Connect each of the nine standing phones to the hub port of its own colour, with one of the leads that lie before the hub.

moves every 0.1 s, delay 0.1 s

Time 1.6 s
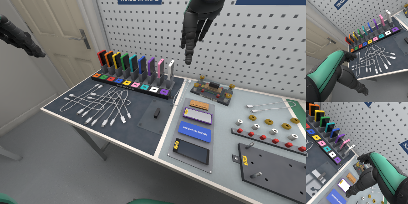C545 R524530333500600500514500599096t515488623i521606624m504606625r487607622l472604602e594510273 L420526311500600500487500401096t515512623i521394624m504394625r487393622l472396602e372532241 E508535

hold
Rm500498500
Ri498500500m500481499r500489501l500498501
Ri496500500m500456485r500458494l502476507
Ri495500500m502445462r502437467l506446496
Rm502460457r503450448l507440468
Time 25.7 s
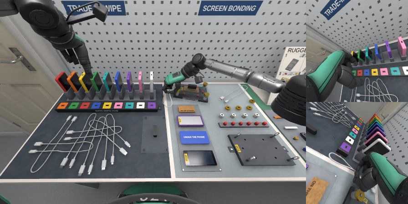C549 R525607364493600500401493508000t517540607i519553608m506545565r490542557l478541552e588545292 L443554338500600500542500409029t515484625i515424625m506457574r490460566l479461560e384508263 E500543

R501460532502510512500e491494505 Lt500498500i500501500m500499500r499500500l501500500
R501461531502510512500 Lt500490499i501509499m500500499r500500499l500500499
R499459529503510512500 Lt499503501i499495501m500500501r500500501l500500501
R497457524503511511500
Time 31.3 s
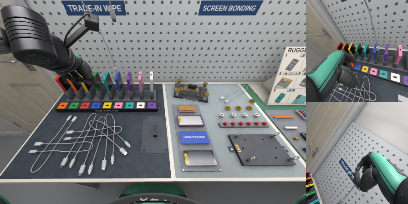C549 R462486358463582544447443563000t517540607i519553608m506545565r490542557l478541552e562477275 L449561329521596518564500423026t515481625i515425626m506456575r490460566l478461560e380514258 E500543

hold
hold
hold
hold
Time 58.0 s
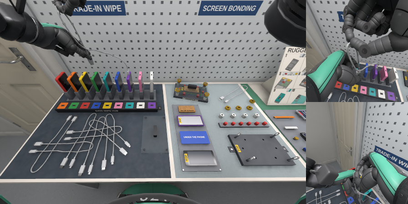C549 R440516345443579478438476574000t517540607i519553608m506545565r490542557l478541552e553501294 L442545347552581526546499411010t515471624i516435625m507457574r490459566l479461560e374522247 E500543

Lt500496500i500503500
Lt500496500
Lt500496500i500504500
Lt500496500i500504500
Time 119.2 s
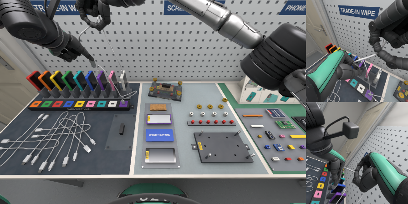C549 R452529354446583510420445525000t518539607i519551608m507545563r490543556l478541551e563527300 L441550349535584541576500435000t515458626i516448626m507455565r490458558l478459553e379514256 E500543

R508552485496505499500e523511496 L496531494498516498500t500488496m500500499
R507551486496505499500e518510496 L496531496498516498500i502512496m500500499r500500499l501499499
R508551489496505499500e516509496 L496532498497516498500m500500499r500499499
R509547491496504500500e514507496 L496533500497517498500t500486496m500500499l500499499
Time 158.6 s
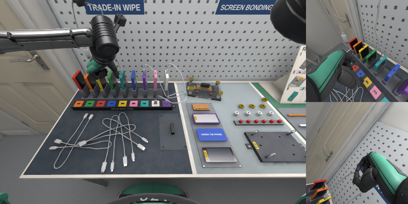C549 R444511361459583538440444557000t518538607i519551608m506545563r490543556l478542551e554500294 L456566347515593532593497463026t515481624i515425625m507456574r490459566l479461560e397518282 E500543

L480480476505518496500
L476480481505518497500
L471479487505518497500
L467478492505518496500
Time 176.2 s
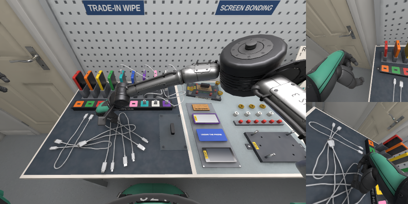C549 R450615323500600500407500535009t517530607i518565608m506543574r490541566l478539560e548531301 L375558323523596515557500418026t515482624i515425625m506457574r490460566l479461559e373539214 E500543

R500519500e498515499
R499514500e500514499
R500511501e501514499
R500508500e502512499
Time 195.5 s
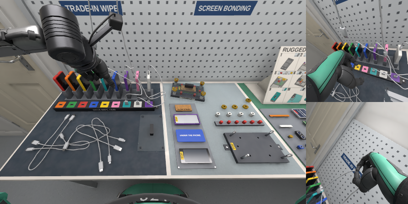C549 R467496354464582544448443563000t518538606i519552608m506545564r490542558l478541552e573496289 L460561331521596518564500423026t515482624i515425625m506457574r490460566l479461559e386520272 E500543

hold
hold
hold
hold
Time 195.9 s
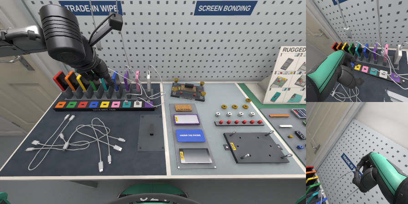C549 R467496354464582544448443563000t518538606i519552608m506545564r490542558l478541552e573496289 L460561331521596518564500423026t515482624i515425625m506457574r490460566l479461559e386520272 E500543

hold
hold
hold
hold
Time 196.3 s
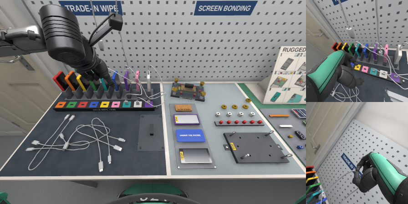C549 R467496354464582544448443563000t518538606i519552608m506545564r490542558l478541552e573496289 L460561331521596518564500423026t515482624i515425625m506457574r490460566l479461559e386520272 E500543

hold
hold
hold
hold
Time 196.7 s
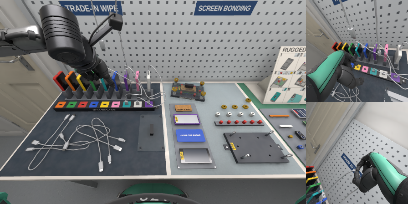C549 R467496354464582544448443563000t518538606i519552608m506545564r490542558l478541552e573496289 L460561331521596518564500423026t515482624i515425625m506457574r490460566l479461559e386520272 E500543

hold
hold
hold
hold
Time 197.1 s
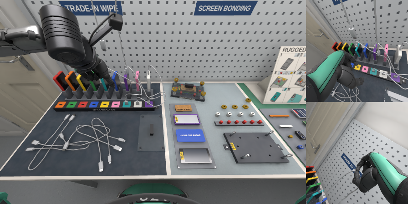C549 R467496354464582544448443563000t518538606i519552608m506545564r490542558l478541552e573496289 L460561331521596518564500423026t515482624i515425625m506457574r490460566l479461559e386520272 E500543

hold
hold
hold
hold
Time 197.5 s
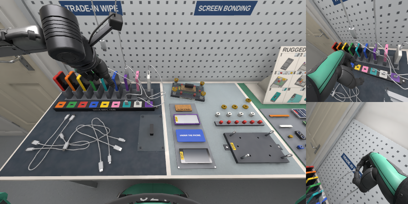C549 R467496354464582544448443563000t518538606i519552608m506545564r490542558l478541552e573496289 L460561331521596518564500423026t515482624i515425625m506457574r490460566l479461559e386520272 E500543

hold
L503499505500498500500
L507498512500496500500
L513498519500494500500
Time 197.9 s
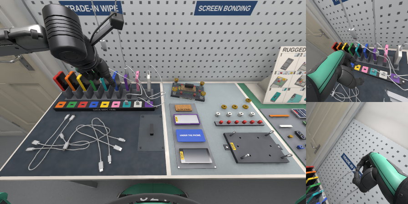C549 R467496354464582544448443563000t518538606i519552608m506545564r490542558l478541552e573496289 L461561333521596518565500424026t515482624i515425625m506457574r490460566l479461559e387520273 E500543

L516497524500493500500
L517497526501492500500
L516497526501493500500
L513498523501494500500
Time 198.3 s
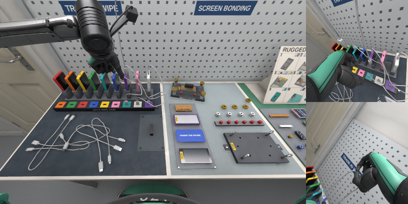C549 R467496354464582544448443564000t518538606i519552608m506545564r490542558l478541552e573496289 L467560342519596520572500431026t515482624i515425625m506457574r490460566l479461559e395518281 E500543

L511498520501496500500t500496500i500502500e518496513
L508498516t500494500i500504500e514496509
L507499513i500504500e509498506
L504500509500500500500t500496500i500504500e507498504
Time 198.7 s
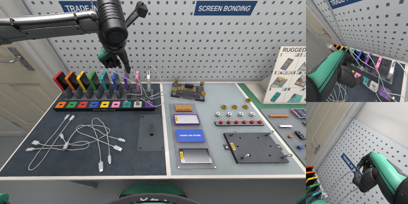C549 R467496354464582544448443563000t518538606i519552608m506545564r490542558l478541552e573496289 L471560350518596521576500435020t515477624i515427625m506457574r490460566l479461559e403517287 E500543

L503500507t500499500i500502500e504500503
Lt500494499i500506499m500500498r500500499l500500499e503501502
L501499501t500499500i499500500m499500500r500500501l500500501
Lt500496499i500504499m500500499r500499500l501500500
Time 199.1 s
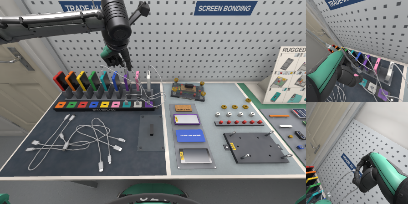C549 R467496354464582544448443563000t518538606i519552608m506545564r490542558l478541552e573496289 L472560353518596521576500435014t515473624i515432625m506457573r490460565l479461559e405517289 E500543

Lt500502500i500500501m500500501r500500501l500500501
hold
hold
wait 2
L501499499
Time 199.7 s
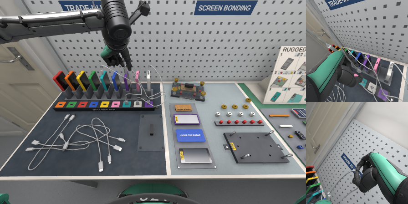C549 R467495354464582544448443563000t518538606i519552608m506545564r490542558l478541552e573496289 L473560353518596521576500434015t515474624i515432626m506457574r490460566l479461560e405517289 E500543

hold
hold
L500500500
L498500500i500503499
L495501501t500496499i500507498m500500499r500500499l500500499
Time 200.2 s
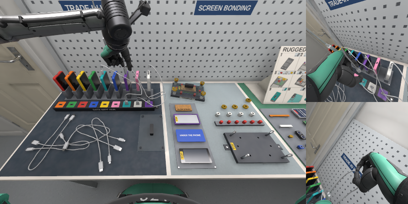C549 R467495354464582544448443563000t518538606i519552608m506545564r490542558l478541552e573496289 L473559352518596521576500434015t515474624i515432626m506457574r490460566l479461560e406516289 E500543

L494501501t500499501i500503500m500500501l501500500
Lt500497501i500503501
Lt500497501i500502501
Lt500495500i500506500
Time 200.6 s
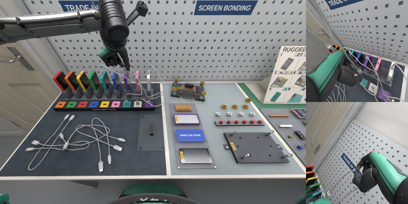C549 R467495354464582544448443563000t518538606i519552608m506545564r490542558l478541552e573496289 L471560353518596521576500434011t515473625i515436626m506457574r490460566l479461560e404517288 E500543

Lt500494500i500507500
Lt500494500i501506500
Lt500495500i501507500
Lt500494499i501507499
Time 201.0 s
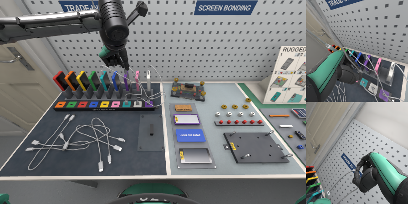C549 R467495354464582544448443563000t518538606i519552608m506545564r490542558l478541552e573496289 L471560353518596521576500434001t515466625i516443626m506457575r490460566l479461560e404517288 E500543

Lt500494500
Lt500498499i500503499
Lt500495498i501507498m500500499l500500499
Lt501493497i502510497m500500497r500500497l500500497
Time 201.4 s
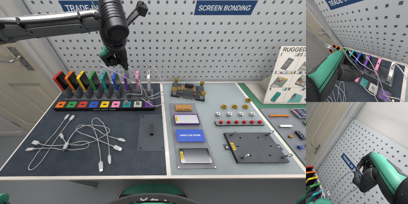C549 R467495354464582544448443563000t518538606i519552608m506545564r490542558l478541552e573496289 L471560353518596521576500434000t515462625i516447626m506457575r490460566l479461560e404517288 E500543

Lt500493498i501508497
Li501506498m500500497r500500497l500500497
Li501506498m500500497r500499497
Lt500491498i501506498m500500497l500499498
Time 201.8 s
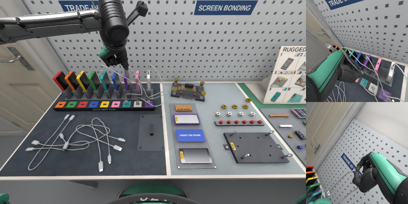C549 R467495354464582544448443563000t518538606i519552608m506545564r490542558l478541552e573496289 L471560353518596521576500434000t515463625i517450625m506457572r490460563l479461557e404517288 E500543

Lm500500497
R496500502500498500500 Lm500499498r499499499l500499499
R490501505499495499500
R482504510499492498500 L500499501500499500500
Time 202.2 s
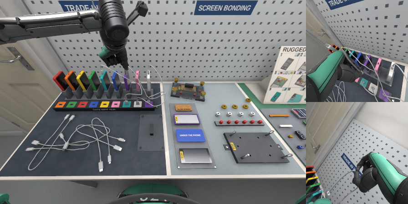C549 R466495354463582543447443563000t518538606i519552608m506545564r490542558l478541552e572496289 L471560353518596521576500434000t515462625i517450625m506456568r490459560l479460555e404517288 E500543

R475506514498489497500 L501499503500497500500
R476511515498487497500 L502500506500494500500
R483516514498485497500 L503500508500491500500
R496522510498484497500 L505500511499488500500
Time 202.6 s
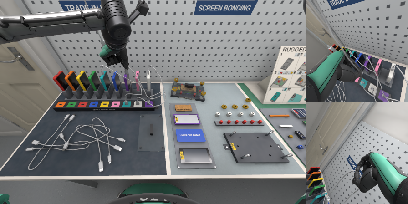C549 R457498359461585535436447556000t518538606i519552608m506545564r490542558l478541552e563500293 L472560354517596522578500438000t515462625i517450625m506456567r490459560l478459554e406517289 E500543

R507526505498485497500 L507500513499486500500
R514528502498486497500 L508502515499484500500
R515526500498488497500 L507504517500482500500e530500513
R512523500498489497500 L507507518500480500500e534501513
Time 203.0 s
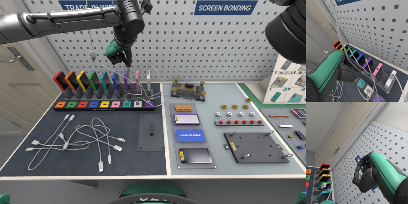C549 R458509361459588524423452543000t518538606i519552608m506545564r490542558l478541552e561511297 L473560359513596523589499454000t515462625i517450625m506456567r490459560l478459554e415517294 E500543

R509519499499491498500 L507511518500480500500e536502512
R507515500499493498500 L507514518499481501500e538502510
R506510500499495499500 L507512518499482501500t500491497i501508497m500500499r500500499e539502508
R504505500 L506510516500483500500t501490497i502510497m500500498r500499498l500500499e535505506
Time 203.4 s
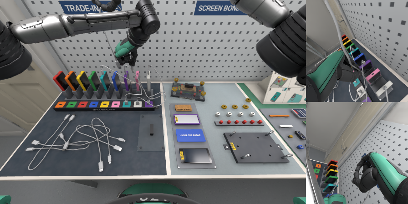C549 R462517361459590516417456533000t518538606i519552608m506545564r490542558l478541552e564517299 L476565366506597525598499480000t515462625i517450625m506456567r490459560l478459554e430518299 E500543

L505510513500485500500t501488496i502511496m500500497l500499498e531509504
L504509512500488500500t501487496i502512495r500499498e529509503
R499499499 L504506510500490500500t500489497i501511496m500499498r500499498l500499498
L503505507500492500500t501490497i502510496
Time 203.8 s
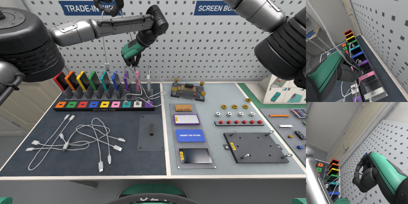C549 R463519361459590515416456531000t518538606i519552608m506545564r490542558l478541552e564519299 L478569372500597524600500501000t515461625i517449625m506456565r490458558l478459553e444521301 E500543

L502504504500494500500t501492498i502509497
L501502503t500492498i501508498m500501501r500500501l501501501
L501500501501499500500m500501502r500501502
L500500500i501508497m500501502l501501502
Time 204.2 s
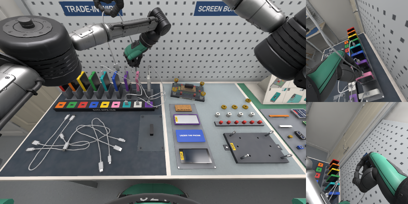C549 R463519361459590515416456531000t518538606i519552608m506545564r490542558l478541552e564519299 L479571375498597524600500510000t515462625i517449625m506455564r490457557l478458552e451523301 E500543

Lm500500502
Lr500500501
hold
hold
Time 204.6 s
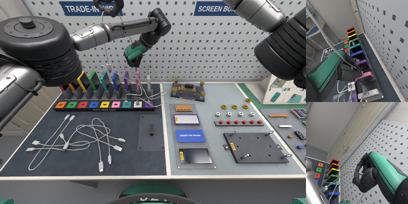C549 R463519361459590515416456531000t518538606i519552608m506545564r490542558l478541552e564519299 L479572375498597524599499510000t515462625i517450625m506456566r490458559l479459554e451523301 E500543

hold
hold
hold
hold
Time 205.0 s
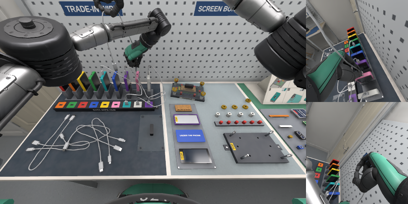C549 R463519361459590515416456531000t518538606i519552608m506545564r490542558l478541552e564519299 L479572375498597525599500510000t515462625i517450625m506456567r490458559l479459554e451523301 E500543

hold
hold
hold
hold
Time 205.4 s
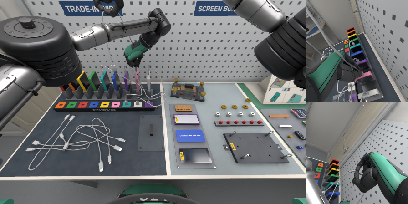C549 R463519361459590515416456531000t518538606i519552608m506545564r490542558l478541552e564519299 L479572375498597525599500510000t515462625i517450625m506456567r490458559l479459554e451523301 E500543

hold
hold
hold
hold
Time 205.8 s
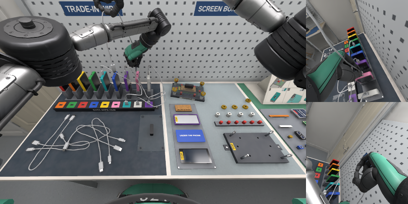C549 R463519361459590515416456531000t518538606i519552608m506545564r490542558l478541552e564519299 L479572375498597525599500510000t515462625i517450625m506456567r490458559l479459554e451523301 E500543

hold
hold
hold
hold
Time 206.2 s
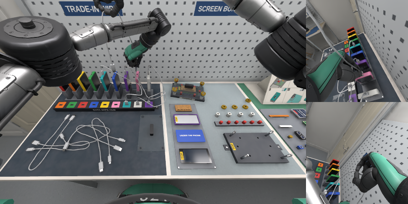C549 R463519361459590515416456531000t518538606i519552608m506545564r490542558l478541552e564519299 L479572375498597525599500510000t515462625i517450625m506456567r490458559l479459554e451523301 E500543

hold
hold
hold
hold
